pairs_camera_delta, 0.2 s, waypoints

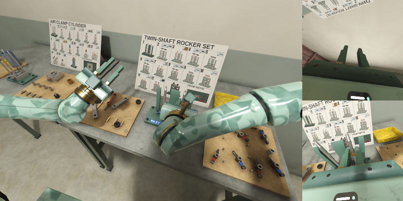R 121 8 507, 34 -40 85, 93 26 -25, 16. L -121 -122 454, 63 -75 20, -75 -66 -7, 30. Base. Camera 522, 0 -69 -72

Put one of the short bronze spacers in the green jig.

R: position x=+0 y=+30 z=+33 rotation rx=+0.2 ry=+0.7 rz=-0.5 grip=-3 | L: position x=+0 y=-1 z=+1 | base forward=+0 left=+0 turn_left=+0.0
